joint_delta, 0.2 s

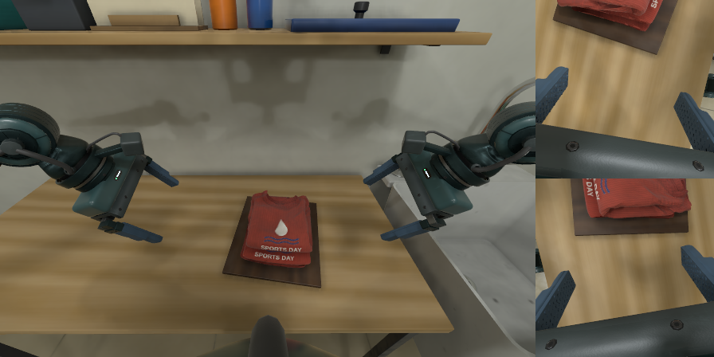R joints 97 77 -85 127 -78 68 -43, 396 -217 1033, 27 42 -86, 95 0 30, 110. L joints 114 74 -103 129 -77 63 -40, 392 204 1032, 27 -42 -87, -96 -1 -29, 110. Torso joints 378. Base. Head 0 38. Camera 116 0 1319, 79 0 -62, 0 -100 0

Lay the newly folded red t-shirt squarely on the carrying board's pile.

done
